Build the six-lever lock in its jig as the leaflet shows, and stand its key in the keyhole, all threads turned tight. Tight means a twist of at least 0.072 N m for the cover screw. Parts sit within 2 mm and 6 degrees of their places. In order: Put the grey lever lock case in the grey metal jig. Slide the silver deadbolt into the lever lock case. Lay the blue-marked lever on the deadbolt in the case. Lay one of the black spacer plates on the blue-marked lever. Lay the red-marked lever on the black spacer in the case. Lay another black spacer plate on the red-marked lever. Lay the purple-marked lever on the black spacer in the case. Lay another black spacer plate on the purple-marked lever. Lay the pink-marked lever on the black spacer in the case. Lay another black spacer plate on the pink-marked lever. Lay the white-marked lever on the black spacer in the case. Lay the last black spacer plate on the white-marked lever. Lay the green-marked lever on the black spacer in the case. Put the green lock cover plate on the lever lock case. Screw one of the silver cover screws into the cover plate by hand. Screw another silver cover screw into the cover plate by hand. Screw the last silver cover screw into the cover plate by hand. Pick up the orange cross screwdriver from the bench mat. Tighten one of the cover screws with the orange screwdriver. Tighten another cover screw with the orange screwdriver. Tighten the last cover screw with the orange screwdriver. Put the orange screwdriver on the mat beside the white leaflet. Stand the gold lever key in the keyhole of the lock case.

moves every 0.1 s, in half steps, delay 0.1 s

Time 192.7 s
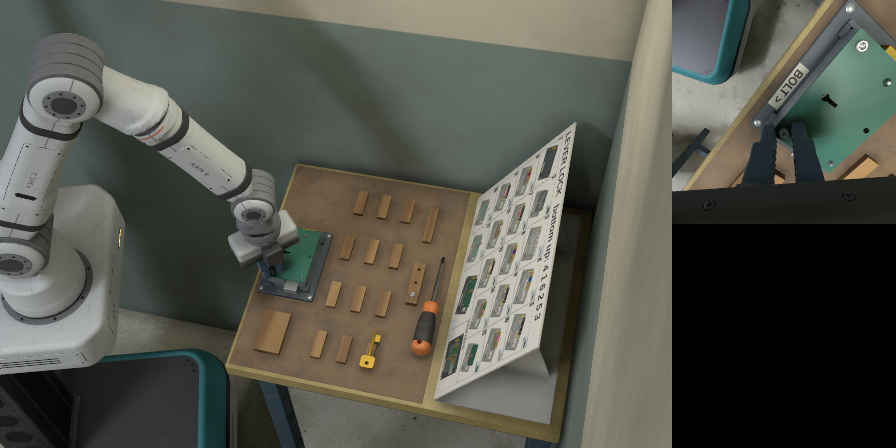C556 R441876478500600500582500557014e390740475

R500500500502390501500
R500500500502414501500
R500500500500458500500
R500498500500488500500
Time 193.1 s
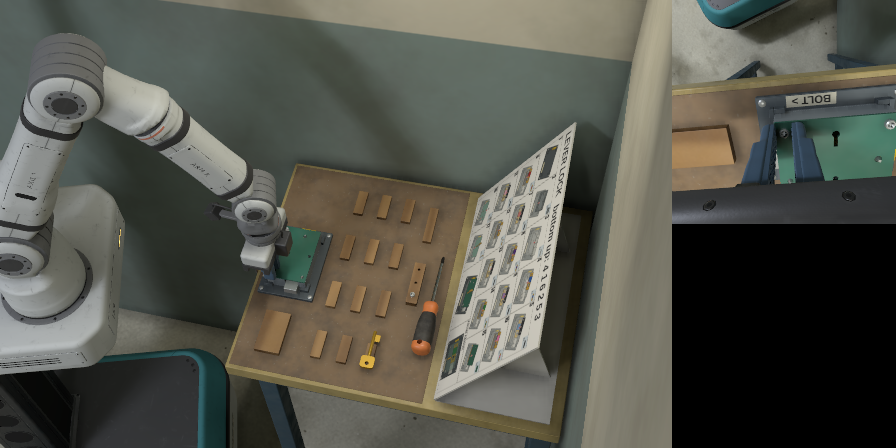C556 R441876478500600500520500598014e390740474

R500498500
R498500499500500500494
hold
hold
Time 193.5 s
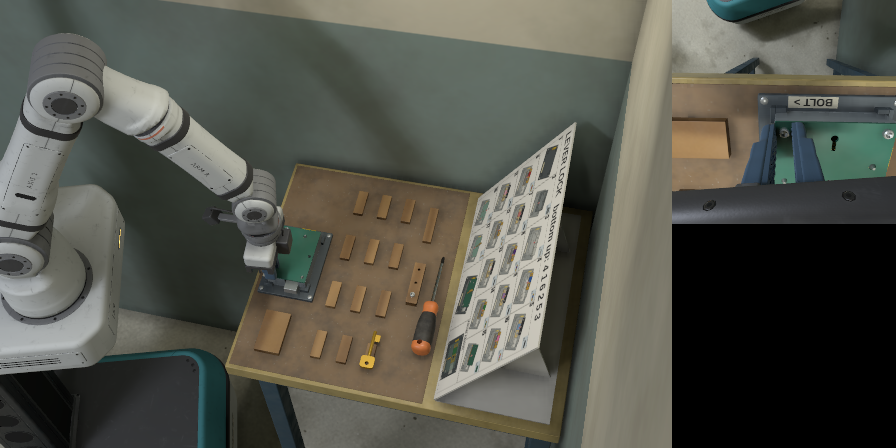C556 R441876478500600500515500599014e390740475

hold
hold
hold
R501500498500526500497
R501500498500570500500
